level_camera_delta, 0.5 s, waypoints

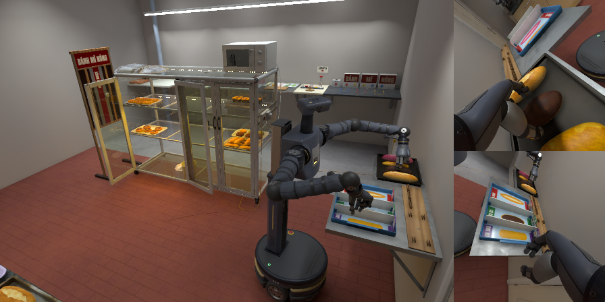R 527 772 992, 0 100 0, 84 0 55, 24, tips 15 27 124, 24 66 126, 7 66 125, -10 40 65, -21 39 59. L 1085 904 1605, 12 99 -6, 50 0 86, 75, tips 15 -2 124, 24 -92 126, 6 -91 125, -10 -40 66, -21 -39 60. Base. Camera 959, -2 42 91, 100 5 0

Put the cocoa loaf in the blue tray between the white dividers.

R500500500500500500499t500500500i500499500m500499500r500500500l500500500 L500531501500500500501t500500500i500500500m500500500r500501500l499500500 B500500500
